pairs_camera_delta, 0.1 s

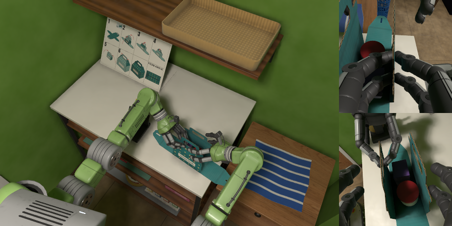R 131 139 1201, -63 -9 77, 71 -48 52, 100, tips 19 -58 147, 18 58 147, -18 58 146, -18 -58 147. L 52 141 1250, 56 81 18, -61 55 -57, 0, tips 19 3 146, 18 -8 146, -18 -7 145, -18 4 146. Base. Camera 1232, -1 -57 -82

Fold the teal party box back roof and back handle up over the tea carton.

R: position x=+2 y=+10 z=+3 rotation rx=+6.1 ry=+0.4 rz=-8.0 grip=+1 thumb thumb_x=+0 thumb_y=+0 thumb_z=+0 index index_x=+0 index_y=-1 index_z=+0 middle middle_x=+0 middle_y=+0 middle_z=+0 ring ring_x=+0 ring_y=+0 ring_z=+0 | L: position x=+0 y=+0 z=+1 rotation rx=+0.3 ry=+0.0 rz=-0.1 thumb thumb_x=+0 thumb_y=-22 thumb_z=-14 index index_x=+0 index_y=+32 index_z=-21 middle middle_x=+0 middle_y=+31 middle_z=-20 ring ring_x=+0 ring_y=-29 ring_z=-18 | base forward=+0 left=+0 turn_left=+0.0
